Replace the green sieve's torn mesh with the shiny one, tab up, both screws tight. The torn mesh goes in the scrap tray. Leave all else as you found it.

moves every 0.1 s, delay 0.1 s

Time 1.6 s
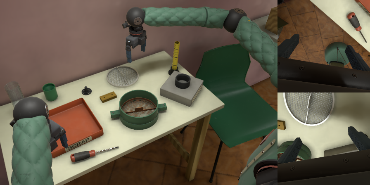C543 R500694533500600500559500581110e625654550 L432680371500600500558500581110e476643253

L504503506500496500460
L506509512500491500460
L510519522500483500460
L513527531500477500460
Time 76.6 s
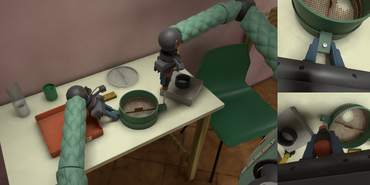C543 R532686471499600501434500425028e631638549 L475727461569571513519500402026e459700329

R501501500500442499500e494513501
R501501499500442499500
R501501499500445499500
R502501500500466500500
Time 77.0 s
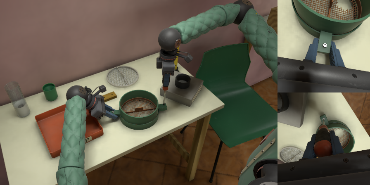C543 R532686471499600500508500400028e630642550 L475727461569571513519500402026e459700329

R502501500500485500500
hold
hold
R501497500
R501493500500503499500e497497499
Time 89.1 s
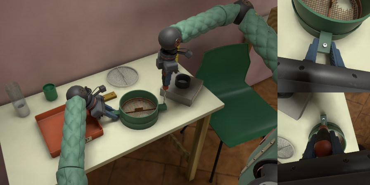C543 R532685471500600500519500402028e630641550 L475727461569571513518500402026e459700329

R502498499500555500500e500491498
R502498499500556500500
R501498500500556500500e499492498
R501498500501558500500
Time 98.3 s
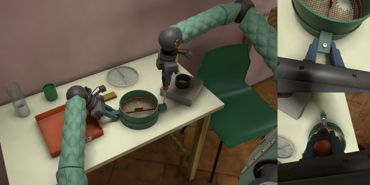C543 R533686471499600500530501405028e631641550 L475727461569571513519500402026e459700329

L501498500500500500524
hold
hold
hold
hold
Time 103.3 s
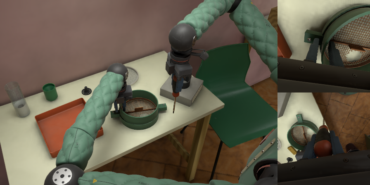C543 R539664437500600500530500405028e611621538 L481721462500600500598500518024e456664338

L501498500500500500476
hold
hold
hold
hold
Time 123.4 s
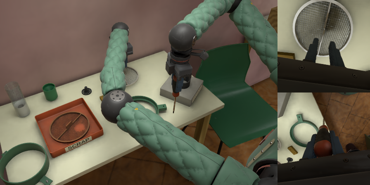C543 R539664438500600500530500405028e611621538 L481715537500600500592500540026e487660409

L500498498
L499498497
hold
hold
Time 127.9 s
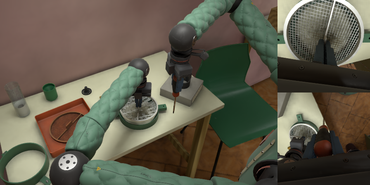C543 R538664437500600500530500405028e612621538 L503718466500600500600500493003e457663348

L501498499
L501499499
L500502499e501502504
L500506500
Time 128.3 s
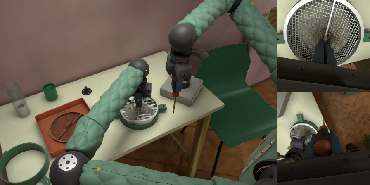C543 R538664437500600500530500405028e612621538 L503718465500600500600500493003e457663348

L500508500
L501509500
L501509500
L501507499
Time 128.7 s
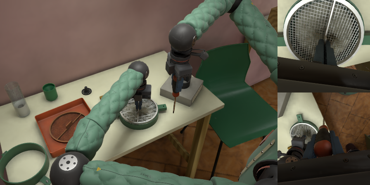C543 R538664437500600500530500405028e612621538 L502721466500600500600500493003e457664348

L501503499
L501500499
hold
hold
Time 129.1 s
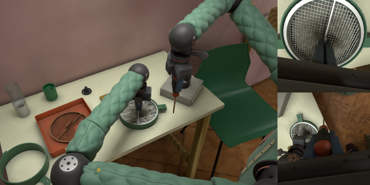C543 R538664437500600500530500405028e612621538 L503724466500600500600500493003e457665348

hold
hold
hold
L501498500
hold
hold
hold
L500499499500500500523
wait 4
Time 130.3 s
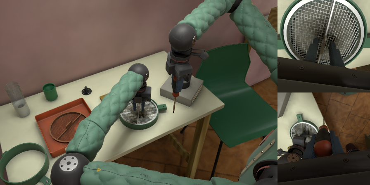C543 R539664437500600500530500405028e612621538 L502724466500600500600500493026e457665349

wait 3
L501490499500500500497
L499480498
L489469494500502500500
L476467488500503500500e498487485
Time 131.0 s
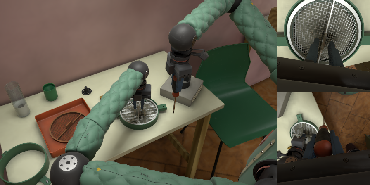C543 R538664437500600500530500405028e612621538 L502719466500600500600500493023e457664348

L461477481500504500500e496491472
L451490475500505500500e496499467
L448499473500506500500e497505467
L446500474500506500500e497506468
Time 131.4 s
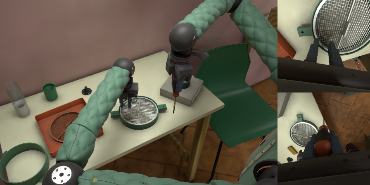C543 R539664437500600500530500405028e612621538 L485712458500600500599500487023e456659337

L446500474500506500500e498507469
L447499474500505501500e499505471
L448501473500505501500e500507475
L447499474500506501500e501503477
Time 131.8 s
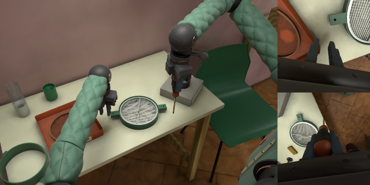C543 R538664437500600500530500405028e612621538 L460713446500600500598500478023e455661320

L447499474500506500500e500503481
L449499475500505500500e501504484
L448499475500505501500
L447501474500506501500
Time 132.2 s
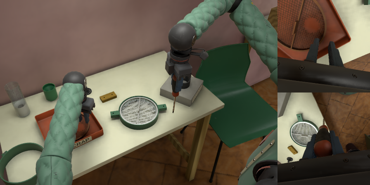C543 R538664437500600500530500405028e612621538 L441713437501600501596500471023e455661313

L447498475500506501500
L449499475500505501500e500501496
L448500475500505501500
L448499475500505501500
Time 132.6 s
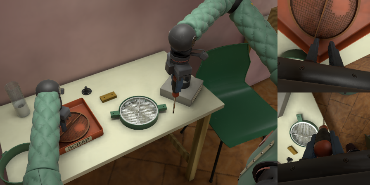C543 R538663437500600500530500405028e612622538 L418713427500600500593500463023e456662306

L449501475500505500500
L448499475500506500500e499502508
L447499475500506501500
L448498475500505501500
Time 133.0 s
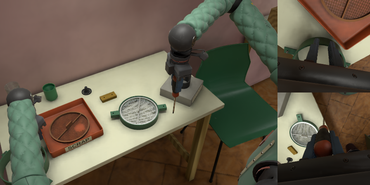C543 R538664437500600500530500405028e612621538 L396714417501600501590499456023e456662305

L450498476499505501500
L452499477499505501500e497502523
L463499482500504501500e498502520
L476499488500503501500e499502517
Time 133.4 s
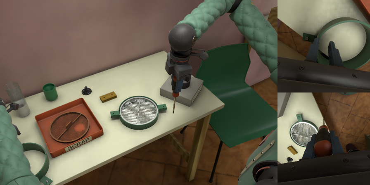C543 R538663437500600500530500405028e612621538 L375714407501600500586499450023e455663308

L490499495
hold
hold
hold
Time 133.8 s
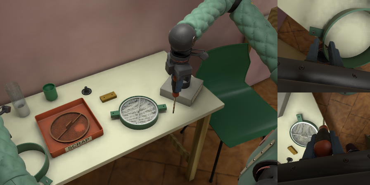C543 R538664437500600500530500405028e612621538 L370714405500600500585500448023e455662310

hold
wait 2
L503498501
hold
hold
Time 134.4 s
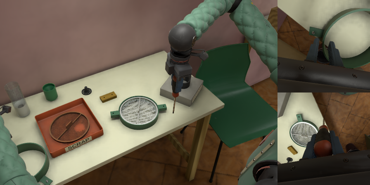C543 R538664437500600500530500405028e612621538 L370715405500600500585500448023e455662310

hold
L501504499
L501512499
L501523499
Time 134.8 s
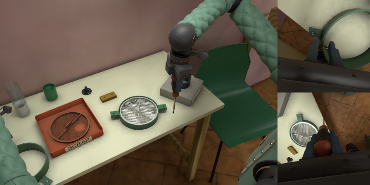C543 R538664437500600500530500405028e612621538 L370717405500600500585500448023e455663310

L502527500
L502524500
L502515500
L501506500
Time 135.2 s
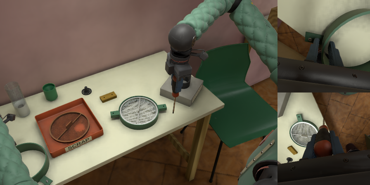C543 R538664437500600500530500405028e612621538 L370727405500600500585500448023e455668310

hold
L501499501
hold
hold
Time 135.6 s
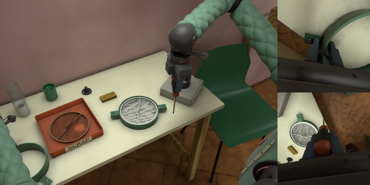C543 R538664437500600500530500405028e612621538 L370728405500600500585500448023e455669310

hold
L502498500500499500477
hold
hold
hold
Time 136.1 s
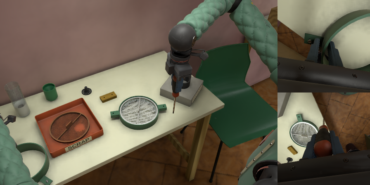C543 R538664437500600500530500405028e612621538 L370728405500600500586500449010e455669310

hold
hold
hold
hold
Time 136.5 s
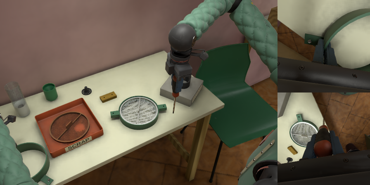C543 R538664437500600500530500405028e612621538 L370728405500600500586500449004e455669310

L501494500
L501489500e499496511
L502478500
L504467501500499500500
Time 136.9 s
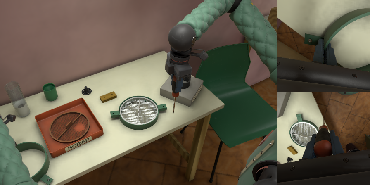C543 R538664437500600500530500405028e612621538 L370727405499600500586501449004e455668309

L513457506500496500500
L525459512499493499500
L538472520499492499500e501492504
L546488524500492499500e500497503
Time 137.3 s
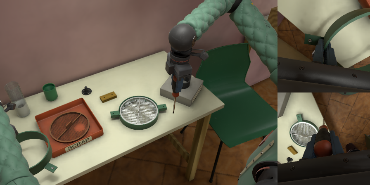C543 R538664437500600500530500405028e612621538 L377712409499600500589501455004e455662308

L551496526500491499500e499500505
L552498526500491499500
L552498527499492499500
L552498527499492498500
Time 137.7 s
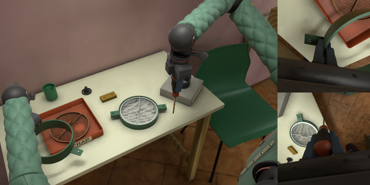C543 R538664437500600500530500405028e612622538 L397711419498600501594502467004e456660305

L552498527500492498500e498504514
L552499527500491499500e498503515
L551498527500491499500e498500518
L552498527500492499500e498501520
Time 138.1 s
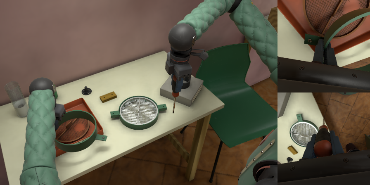C543 R538664437500600500530500405028e612621538 L418711429499600501598502479004e456661307

L553497527500492499500e498501522
L553497528500491499500
L551498527500491498500
L552498527500492498500
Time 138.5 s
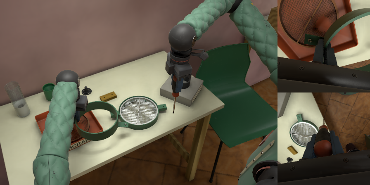C543 R538664437500600500530500405028e612622538 L441711442499600501600501494004e455660315

L552498526500492499500e499501529
L552497527500492499500e499500532
L552497527500492499500e500500535
L551498527500492499500e501501536
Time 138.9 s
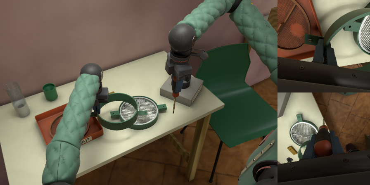C543 R538663437500600500530500405028e612620538 L462710452499600500600501506004e455659326

L551501526500491499500e502504536
L546501524500492499500e502505534
L533506516500494499500e501509524
L518511508500497499500e501509516
